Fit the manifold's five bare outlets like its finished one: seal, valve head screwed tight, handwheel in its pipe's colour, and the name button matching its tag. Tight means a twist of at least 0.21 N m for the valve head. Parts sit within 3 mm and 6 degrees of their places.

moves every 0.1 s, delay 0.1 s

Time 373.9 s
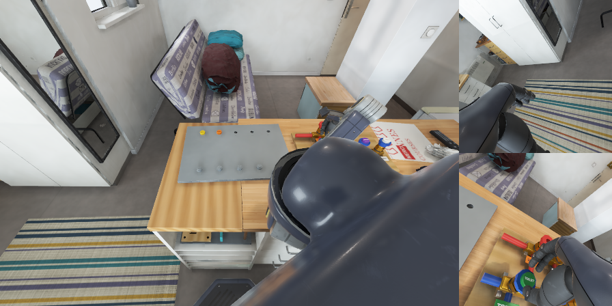C548 R599623389500600500519500598032t515523624i524570625m506570625r490541557l478542551e548615324 L373621242500600500570500429096t515512623i521394624m504394625r487393622l472396602e414605158 E455548

R452494517t500497500i500503500m500503500r500499504l501499503
R449502517i500503500r500500503l501498506
R450505517r500500502
R450507517r500500502l500499504
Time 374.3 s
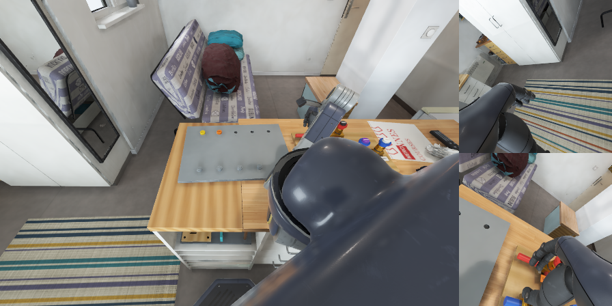C548 R579621396500600500519500598037t515521624i524573625m506573625r490540562l479539557e538618323 L373621242500600500570500429096t515512623i521394624m504394625r487393622l472396602e414605158 E455548

R450509518r500500502
R450509518r500500502
R450509517r500500502
R450509517
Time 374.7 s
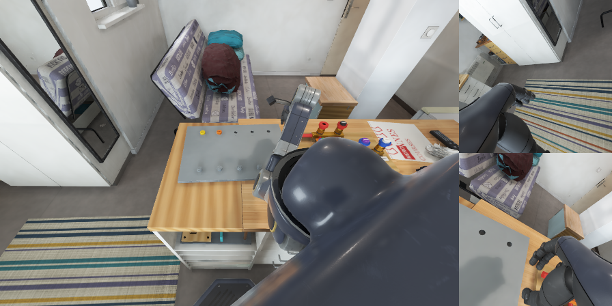C548 R556625405500600500519500598038t515520624i524573625m506573625r490540565l478539559e529620322 L373621242500600500570500429096t515512623i521394624m504394625r487393622l472396602e414605158 E455548

R450509518
R450509518
R451509517
R451509517
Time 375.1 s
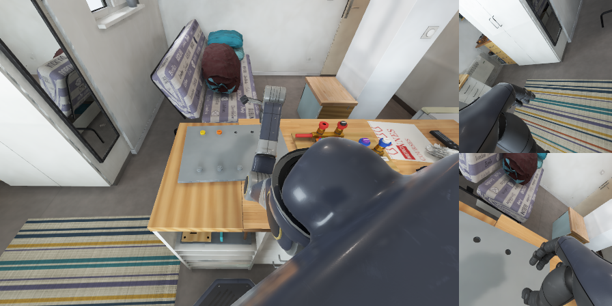C548 R534629413500600500519500598038t515520624i524573625m506573625r490540566l478539559e522619322 L373621242500600500570500429096t515512623i521394624m504394625r487393622l472396602e414605157 E455548

R450508518
R450508518
R451509517
R452510517
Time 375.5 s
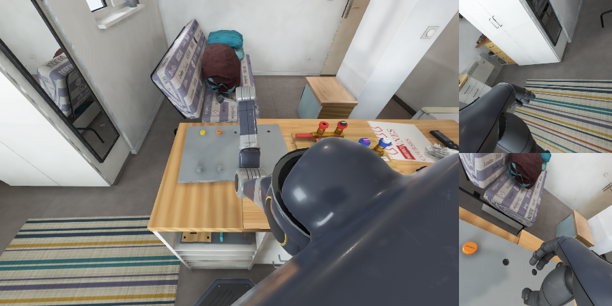C548 R511634421500600500519500598038t515520624i524573625m506573625r490540566l478539559e514614326 L373621242500600500570500429096t515512623i521394624m504394625r487393622l472396602e415605157 E455548

R455510516
R462510513
R469510510
R478510507
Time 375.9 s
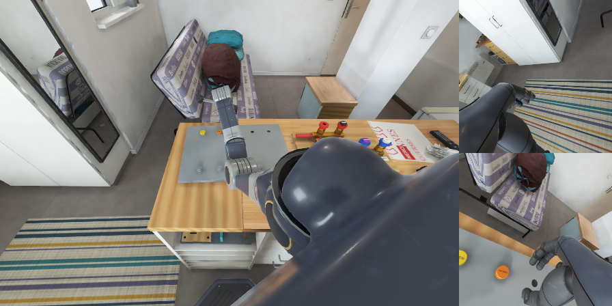C548 R492638428500600500519500598038t515520624i524573625m506573625r490540566l478539559e508608330 L373621242500600500570500429096t515512623i521394624m504394625r487393622l472396602e415605157 E455548

R487509505
R494506502
hold
hold
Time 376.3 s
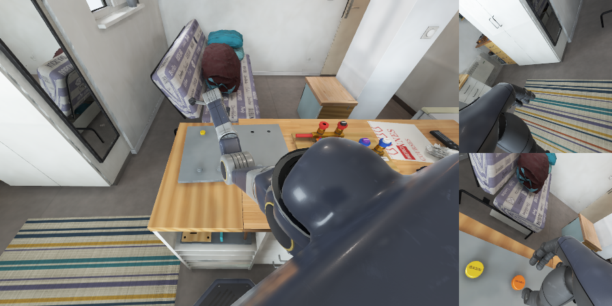C548 R487642430500600500519500598038t515520624i524573625m506573625r490540566l478539559e507606331 L373621242500600500570500429096t515512623i521394624m504394625r487393622l472396602e415605157 E455548

hold
hold
R502507499
R502515499
R502519499500499500500
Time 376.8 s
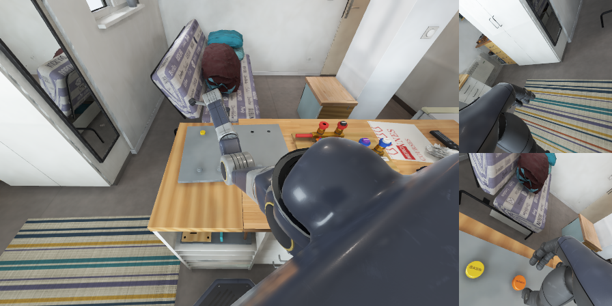C548 R487644430500600500519500598038t515520624i524573625m506573625r490540566l478539559e507607330 L373621242500600500570500429096t515512623i521394624m504394625r487393622l472396602e415605157 E455548

R501518499
R501516499
R501513499t500504500i500497500m500496500
R501510499t500508500i500492500m500492500
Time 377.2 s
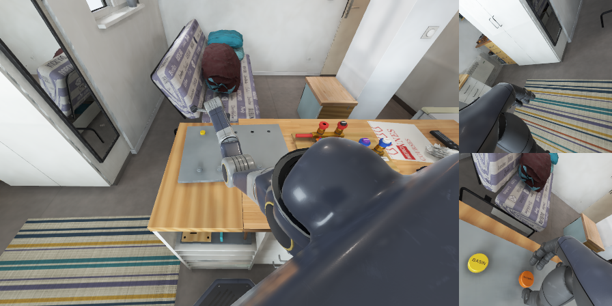C548 R487652430500600500518500598038t515520624i524573625m506573625r490540566l478539559e508608329 L373621242500600500570500429096t515512623i521394624m504394625r487393622l472396602e415605157 E455548

R500507499t500505499i500498500m500498499
R501503499t500502500i500498500m500497500
R501501499500499500500t500503500i500496500m500495500
R501500499500500500500i500496500m500496500
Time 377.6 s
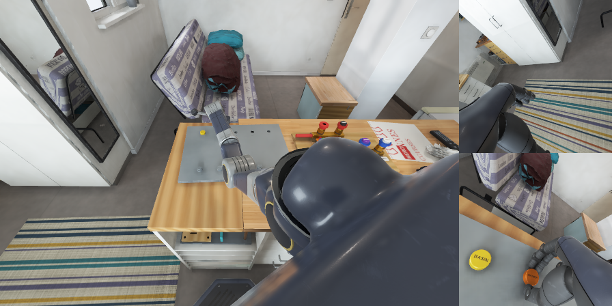C548 R487655430500600500518500598027t515526624i524569625m506568625r490540566l478539559e508608329 L373621242500600500570500429096t515512623i521394624m504394625r487393622l472396602e415605157 E455548

Ri500495500m500496500
Ri500499500m500499500
Rt500508498i499497499m500496498r500501499l501501499
Rt501513496i499495498m500494497r500500497l501500497
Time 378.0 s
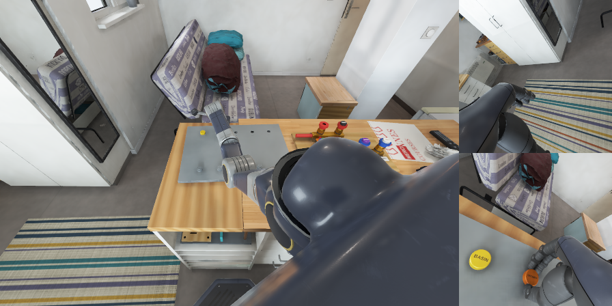C548 R487655430500600500518500598023t515527624i524565625m506565625r490540565l479539559e508608330 L373621242500600500570500429096t515512623i521394624m504394625r487393622l472396602e415605157 E455548

Rt501514496
R501499499t501514496i499494498m500493498r500500497l501500497
R501493499r500500497l501500497
R501486500
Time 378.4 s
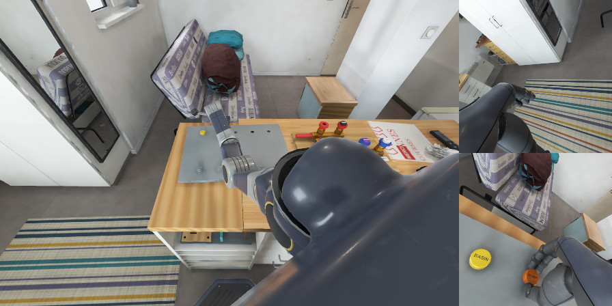C548 R487654430500600500518500598021t515529624i523564625m506564625r490540561l479539556e508608329 L373621242500600500570500429096t515512623i521394624m504394625r487393622l472396602e415605157 E455548

R506475499r500500497l500500498
R514469498
R530471496r500501497l500501498
R544476495500501500500
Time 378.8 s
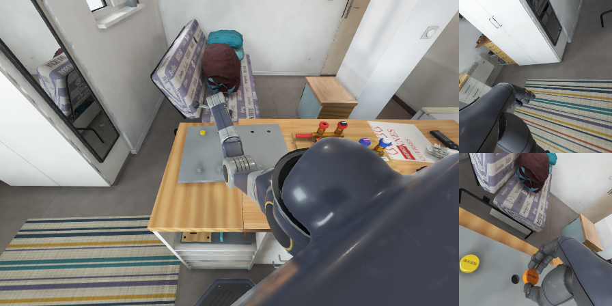C548 R494642430500600500518500598021t515529624i523564625m506564625r490540559l479540553e510609329 L373621242500600500570500429096t515512623i521394624m504394625r487393622l472396602e415605157 E455548

R551481494
R553485494r499501499l500501499
R552487495
R552487495500501500500
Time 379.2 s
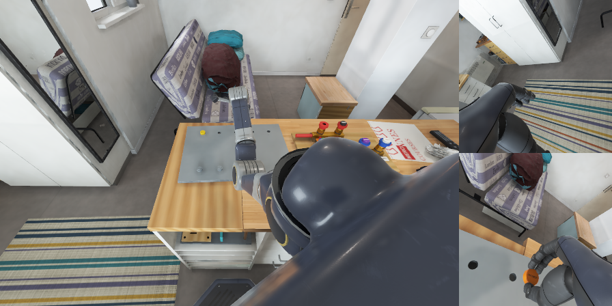C548 R516635427500600500519500598021t515529624i523564625m506564625r490541557l479541552e517612328 L373621242500600500570500429096t515512623i521394624m504394625r487393622l472396602e414605157 E455548

R552487494r500502499l500501499
R553488494499501500500
R553488494
R552487494500501500500
